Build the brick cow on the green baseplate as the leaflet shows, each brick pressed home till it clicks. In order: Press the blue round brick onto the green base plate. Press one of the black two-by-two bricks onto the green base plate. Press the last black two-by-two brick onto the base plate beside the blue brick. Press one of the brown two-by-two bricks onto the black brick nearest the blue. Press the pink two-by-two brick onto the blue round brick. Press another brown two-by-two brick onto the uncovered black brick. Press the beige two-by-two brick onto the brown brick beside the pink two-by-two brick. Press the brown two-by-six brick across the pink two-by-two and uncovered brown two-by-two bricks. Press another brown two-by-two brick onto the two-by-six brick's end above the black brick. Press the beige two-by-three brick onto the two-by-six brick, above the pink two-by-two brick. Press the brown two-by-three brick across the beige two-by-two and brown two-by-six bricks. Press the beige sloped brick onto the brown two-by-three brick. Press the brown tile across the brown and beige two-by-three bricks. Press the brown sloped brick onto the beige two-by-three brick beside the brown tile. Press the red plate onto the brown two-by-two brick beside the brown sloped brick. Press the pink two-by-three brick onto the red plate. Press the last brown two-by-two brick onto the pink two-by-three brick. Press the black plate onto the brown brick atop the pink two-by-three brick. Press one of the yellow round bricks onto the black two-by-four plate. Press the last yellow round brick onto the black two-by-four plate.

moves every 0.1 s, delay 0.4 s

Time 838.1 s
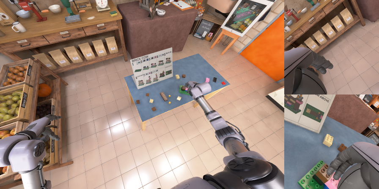C561 R601691365499600501495499600042t515518624i523576626m505575626r489540566l473537559e611635259 L388633271500600500540500408096t515512623i526395624m505394625r484394622l460398603e408635186 E477562

R444506486500471500500
R443505487500472500500
R444504487500473500500
R444505486499474500500
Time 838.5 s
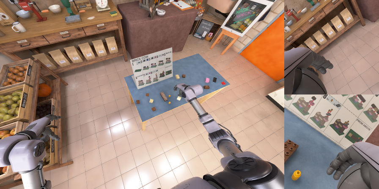C561 R577693359499600500457500590042t515518624i523576626m505575626r489540566l473538559e603640258 L387633271500600500540500408096t515512623i526395624m505394625r484394622l460398603e408635186 E477562

R443505486499475501500
R444505486500477501500
R450505487500481500500
R455504488500486500500
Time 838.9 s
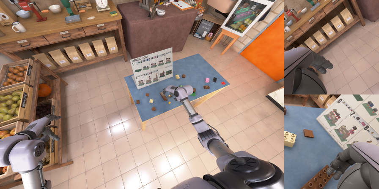C561 R554695353500600500425500566042t515518624i523576626m505575626r489540566l473538559e588645260 L388633271500600500540500408096t515512623i526395624m505394625r484394622l460398603e409635186 E477562

R465503491500490500500
R477502494500494500500
R490501498
hold
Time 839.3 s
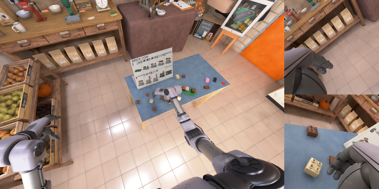C561 R532697347500600500408500540042t515518624i523576626m505575626r489540566l473538559e571648261 L388633271500600500540500408096t515512623i526395624m505394625r484394622l460398603e409635185 E477562

R500500500
hold
R500501500
R500507500
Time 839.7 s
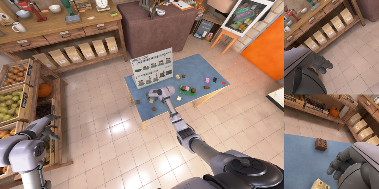C561 R523698345500600500406500533042t515518624i523576626m505575626r489540566l473538559e565648261 L388633271500600500540500408096t515512623i526395624m505394625r484394622l460398603e409635185 E477562

R500513500
R500515500
R500514500
R500511500
R500506500500499500500
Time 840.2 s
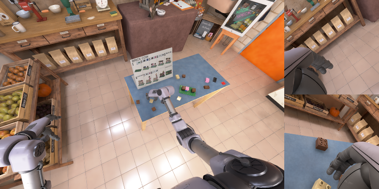C561 R523701345500600500406500534042t515518624i523576626m505575626r489540566l473538559e565648261 L388633271500600500540500408096t515512623i526395624m505394625r484394622l460398603e408635185 E477562

R500503500
hold
hold
hold
